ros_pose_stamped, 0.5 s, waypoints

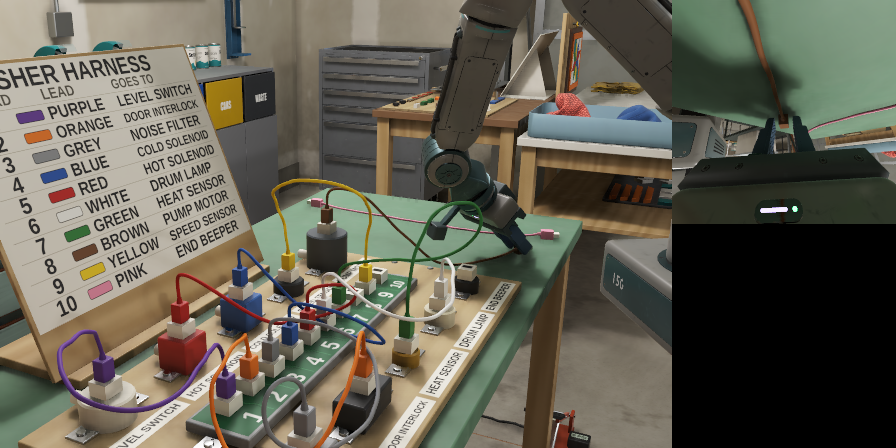R 264 -244 19, -64 -26 -72, 39 -92 -1, 25. Base. Camera 672 871 417, -9 -95 -30, -100 9 0
pose: {position: {x: 0.2643, y: -0.2441, z: 0.0193}, orientation: {x: 0.909, y: 0.184, z: -0.368, w: 0.071}}
gripper: {position: 0.0247}
base: {forward: 0.0000, left: 0.0000, turn_left: 0.000}

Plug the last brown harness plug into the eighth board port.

pose: {position: {x: 0.2644, y: -0.2441, z: 0.0202}, orientation: {x: 0.909, y: 0.184, z: -0.368, w: 0.071}}
gripper: {position: 0.0000}
